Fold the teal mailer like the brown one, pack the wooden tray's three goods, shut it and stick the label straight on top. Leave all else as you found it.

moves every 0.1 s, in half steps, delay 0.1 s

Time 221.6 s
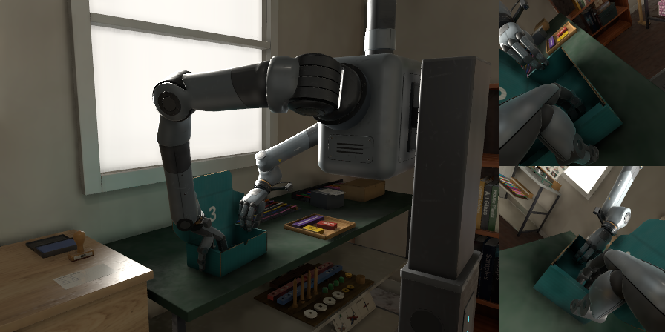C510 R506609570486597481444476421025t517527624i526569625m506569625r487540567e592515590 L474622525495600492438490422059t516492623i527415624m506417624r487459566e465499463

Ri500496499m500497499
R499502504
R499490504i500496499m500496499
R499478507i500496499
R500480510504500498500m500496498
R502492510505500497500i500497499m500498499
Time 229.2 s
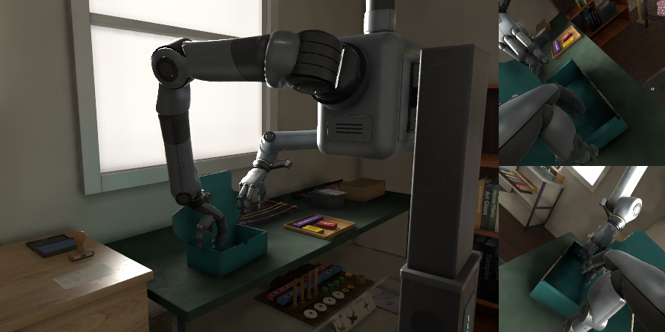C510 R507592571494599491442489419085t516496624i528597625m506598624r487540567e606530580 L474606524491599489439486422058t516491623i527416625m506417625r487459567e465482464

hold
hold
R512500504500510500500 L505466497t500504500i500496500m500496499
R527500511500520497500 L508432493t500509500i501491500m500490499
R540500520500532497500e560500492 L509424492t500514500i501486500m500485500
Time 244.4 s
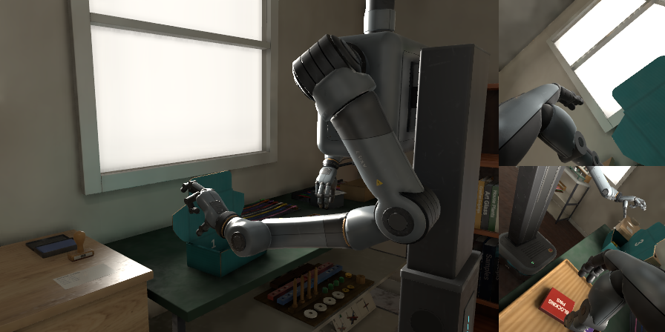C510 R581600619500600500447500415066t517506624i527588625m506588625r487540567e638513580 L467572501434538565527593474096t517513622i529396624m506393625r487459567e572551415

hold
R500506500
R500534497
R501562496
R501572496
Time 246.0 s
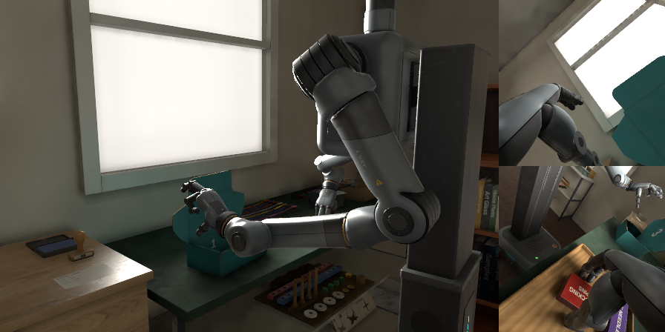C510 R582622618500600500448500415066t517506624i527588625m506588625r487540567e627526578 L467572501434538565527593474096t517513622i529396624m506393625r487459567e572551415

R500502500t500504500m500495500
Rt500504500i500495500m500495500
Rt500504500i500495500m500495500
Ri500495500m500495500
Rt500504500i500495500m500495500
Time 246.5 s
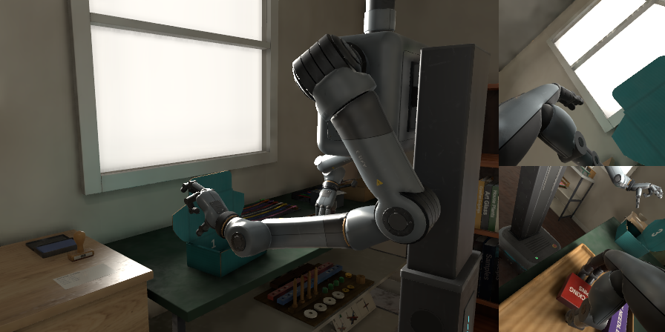C510 R582622618500600500448500415052t517512624i527580625m506580625r487540567e627526578 L467572500434538565527593474096t517513622i529396624m506393625r487459567e572551415

Rt500504500i500495500m500495500
Rt500504500i500495500m500495500
Rt500499500i499495500m500499500
Rt500501500i500499500m500499500
Rt500506499i500498499m500497499r500500498
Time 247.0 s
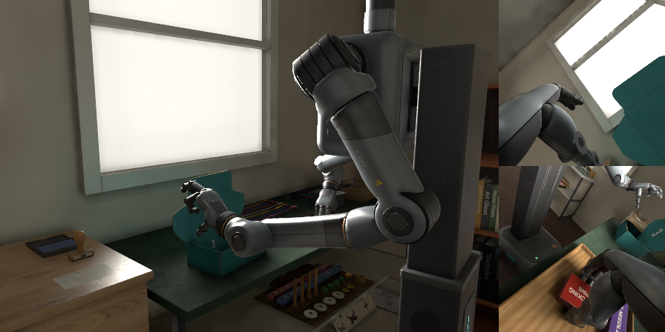C510 R582622618500600500448500415046t517513624i526575625m506576625r487540567e627526578 L467572500434538565527593474096t517513622i529396624m506393625r487459567e572551415

Rt501512499i500496499m500495499r500500497
Rt501514498i500495499m500494498
Rr500500497
Ri499493499m500493498r500500497
Rr500500497
Rr500500497
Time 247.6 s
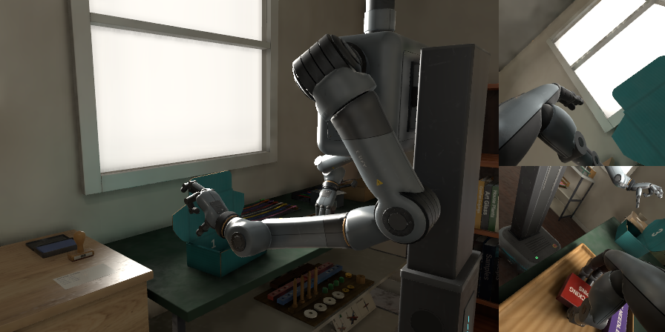C510 R582622618500600500448500415043t517515623i526575624m506575624r487540562e627526578 L467572500434538565527593474096t517513622i529396624m506393625r487459567e572551415

hold
R500500500r500500497
R500496500
R500472500
R497444497r500501499e536462509
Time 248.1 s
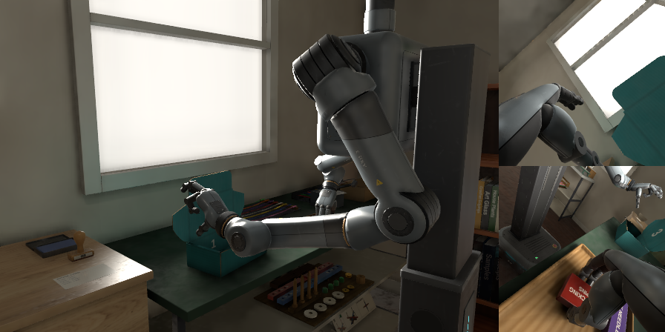C510 R582622618500600500448500415043t517515623i526574624m506575624r487540558e627526578 L467572501434538565527593474096t517513622i529396624m506393625r487459567e572551415

R481428485500502500500
R461426468
R437428451500502500500r500501499
R419438442
R414458441497502500500
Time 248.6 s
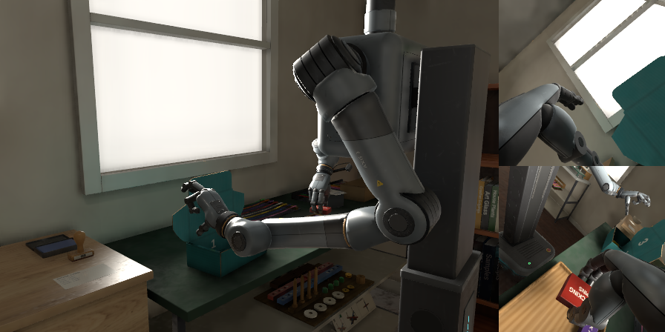C510 R569601609500600501447501415043t517515623i526574624m506574624r487542557e637514580 L467572501434537565527593474096t517513622i529396624m506393625r487459567e572551415

R417474443497504500500
R416484445499504502500e478508508
R416488445500504500500
R410488442500504500500
R409490441
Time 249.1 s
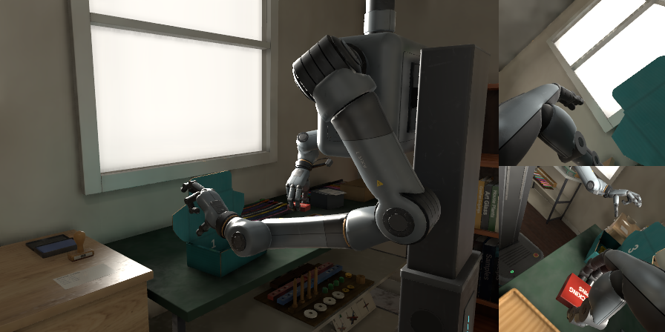C510 R546597593501600500443500418043t517515623i526574624m506574624r487542557e630518582 L467572501434538565527593474096t517513622i529396624m506393625r487459567e572551415

R409490441500504503500
R407492440
R410494440500504500500
R410494440500504500500
R414496438
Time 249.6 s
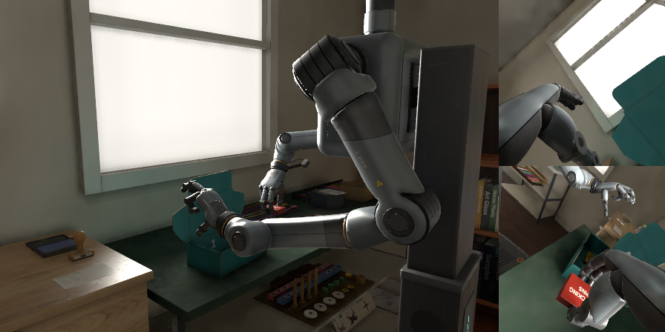C510 R523595578501600500441500419043t517515623i526574624m506574624r487542557e619524582 L467572501434538565527593474096t517513622i529396624m506393625r487459567e572551415

R418498436e435520494
R417508430e432522489
R420522427e430528482
R438546440
R456564459
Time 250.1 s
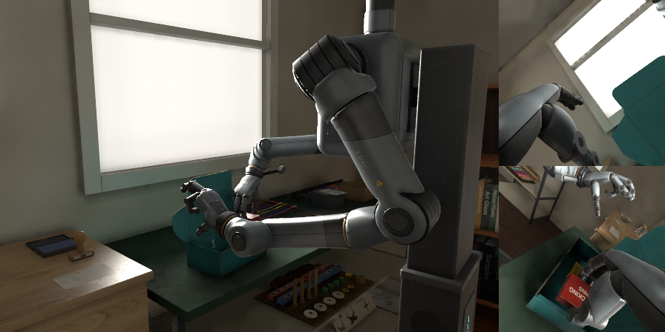C510 R501598560501600499441500420043t517515623i526574624m506574624r487542557e600532579 L467572500434538565527593474096t517513622i529396624m506393625r487459567e572551415

R476580478
R489588491
R498574499
R502552501
R502534501
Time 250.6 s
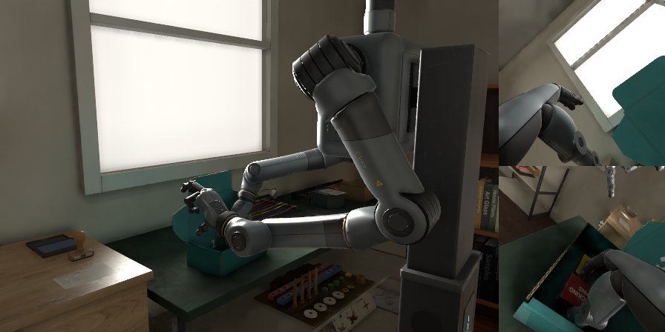C510 R496619556500600499440500420043t517515623i526574624m506574624r487542557e590539571 L467572501434538565527593474096t517513622i529396624m506393625r487459567e572551415

R500522500
R502510501
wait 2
R500500500
Rt500510499i500496499m500496499r500501500
Rt500503500i500499500m500498500
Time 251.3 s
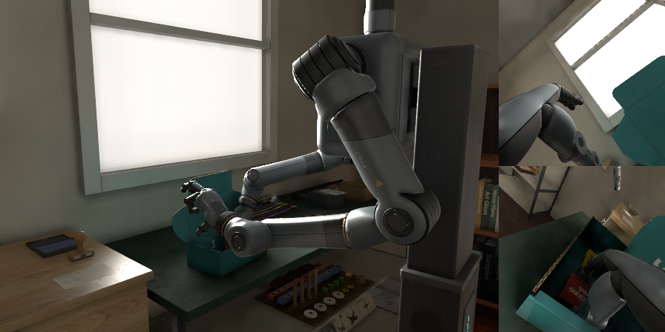C510 R496623556500600499440500420043t517515623i526574624m506574624r487542557e589541569 L467572500434538565527593474096t517513622i529396624m506393625r487459567e572551415

Rt500499500i500501500m500501500r500499500
Rt500499500i500501500m500501500r500499500
Rt500498500i500502500m500502500
Rt500498500i500502500m500502500
Rt500495500i501507500m500508500r500500502
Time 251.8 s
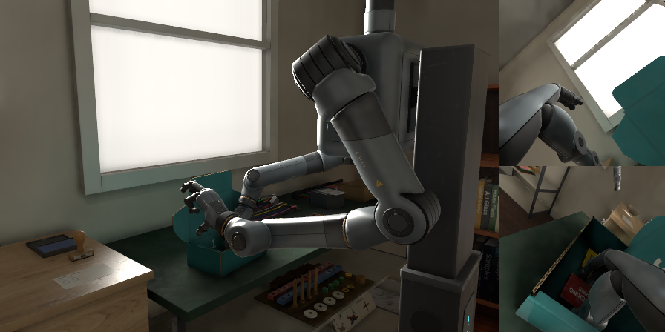C510 R496623556500600499440500420047t516512624i526576624m506576625r487542557e588541569 L467572500434538565527593474096t517513622i529396624m506393625r487459567e572551415

Rt500494500i501507500m500508500r500499505
Rt501494500r500498506
Rr500499506
Ri500501500r500500505
hold
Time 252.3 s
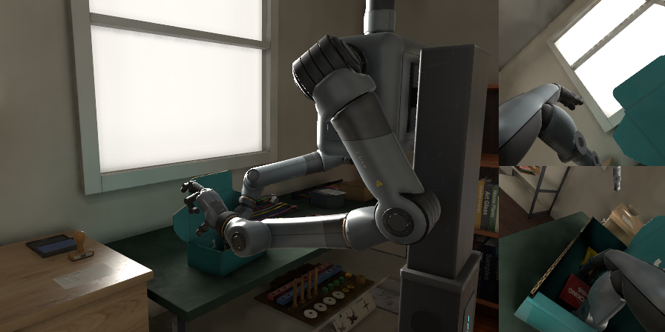C510 R496623556500600499440500420061t517506624i527583624m506584625r487540564e588541569 L467572500434538565527593474096t517513622i529396624m506393625r487459567e572551415

Rr500500502
hold
Rt500500499
R500496500t500502500i500497500m500497500
R500472500t500505500i499495500m500495500
R502442501t500506500m500495500
R504416501t500506500
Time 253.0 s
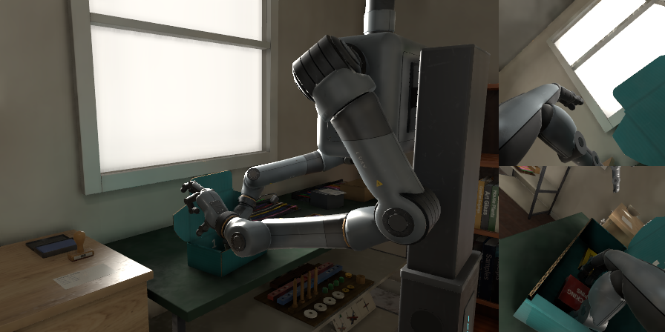C510 R496620556500600499440500420057t517508623i527581625m506582625r487540566e589540570 L467572500434538565527593474096t517513622i529396624m506393625r487459567e572551415

R509402502t500505500m500498500
R522406510t500505500i500497500m500497499
R541422523t499501500i500499500m500499500e550464533
R563446546t499500500
R578470563i500501500
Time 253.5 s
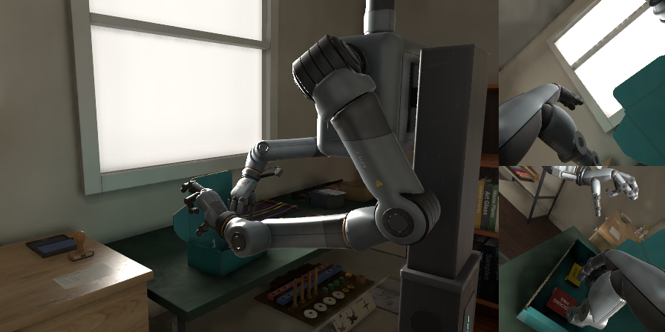C510 R501597558500600500440500420046t517515623i526577625m506578624r487540566e599532578 L467572500434537565527593474096t517513622i529396624m506393625r487459567e572551415

R581486571498504499500
R577496573498508499500
R573502575500518500500
R572506576500530500500
R574508580498544499500
